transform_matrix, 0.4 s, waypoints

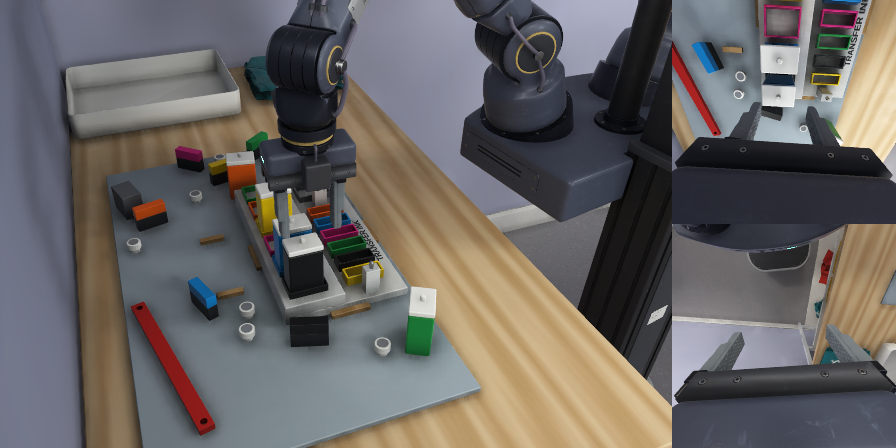R 307 26 382, 0 0 -100, 0 100 0, 110. L -61 653 161, 0 0 -100, -20 -98 0, 60. Base. Camera -651 952 644, 70 -40 -59, -50 -87 0
right matrix: -1.000 0.000 -0.001 0.307 0.000 1.000 -0.002 0.026 0.001 -0.002 -1.000 0.382; gripper: 0.110
left matrix: 0.980 -0.201 -0.001 -0.061 -0.201 -0.980 -0.001 0.653 -0.001 0.002 -1.000 0.161; gripper: 0.060
base: 0.000 0.000 0.000

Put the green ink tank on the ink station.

right matrix: -1.000 0.000 -0.001 0.307 0.000 1.000 -0.001 0.026 0.001 -0.001 -1.000 0.382
left matrix: 0.891 -0.454 0.002 -0.140 -0.454 -0.891 -0.002 0.600 0.002 0.001 -1.000 0.191; gripper: 0.050
